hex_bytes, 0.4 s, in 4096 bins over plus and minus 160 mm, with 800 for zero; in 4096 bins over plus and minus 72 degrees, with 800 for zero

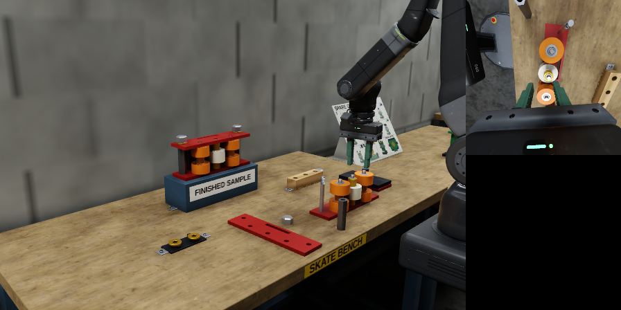R 366 360 1222, 1 100 0, -78 0 62, 40. Base. Camera 504, 0 26 96, 100 1 0

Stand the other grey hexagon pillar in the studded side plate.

C7771B83C7FE7FD9E2A33800800800
